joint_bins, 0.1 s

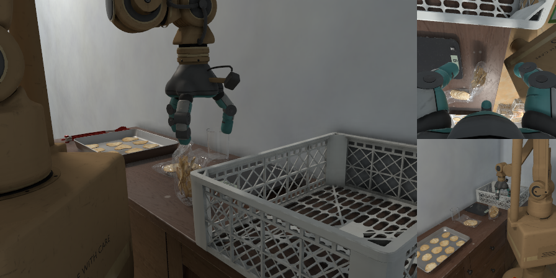R joints -34 7 146 1 90 -165, 306 189 180, 0 1 -100, -94 -33 0, 99, tips 0 -60 120, 52 30 120, -52 30 120. Torso joints 118. Camera 407 -448 308, -12 97 -23, 99 11 -3

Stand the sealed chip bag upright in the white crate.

122 129 129 133 127 131 191 128 128 128 128 128 128 128 128 128 128
